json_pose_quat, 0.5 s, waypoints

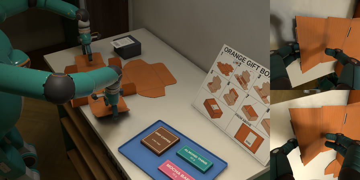R 478 -213 26, 0 26 -97, 0 97 26, 48, tips 0 -33 130, 12 32 130, -12 32 130. L 477 239 21, 0 -25 -97, 0 -97 25, 48, tips 0 33 130, 12 -32 130, -12 -32 131. Base. Camera 239 -1287 947, 25 76 -60, 95 -32 -1
{"right": {"position": [0.478, -0.213, 0.026], "rotation": [0.002, 0.001, -0.991, -0.132], "gripper": 0.048, "thumb": [0.000, -0.033, 0.130], "index": [0.012, 0.032, 0.130], "middle": [-0.012, 0.032, 0.130]}, "left": {"position": [0.477, 0.239, 0.021], "rotation": [0.128, 0.992, -0.001, 0.000], "gripper": 0.048, "thumb": [0.000, 0.033, 0.130], "index": [0.012, -0.032, 0.130], "middle": [-0.012, -0.032, 0.131]}, "base": [0.000, 0.000, 0.000]}

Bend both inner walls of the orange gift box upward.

{"right": {"position": [0.477, -0.148, 0.109], "rotation": [0.003, 0.000, -0.991, -0.132], "index": [0.012, 0.032, 0.131], "middle": [-0.012, 0.032, 0.131]}, "left": {"position": [0.477, 0.182, 0.099]}}
